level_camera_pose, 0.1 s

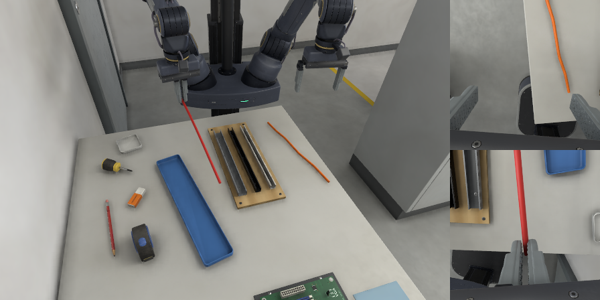R -130 486 757, 0 100 0, -92 0 -39, 6. L 282 465 785, 0 100 0, -100 0 -9, 110. Base. Camera 650, 0 68 73, 100 0 0
R468622439500600500408500461006 L571616446500600500400500491110 B500500500

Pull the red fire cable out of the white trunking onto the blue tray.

R464622426500600500409500458000
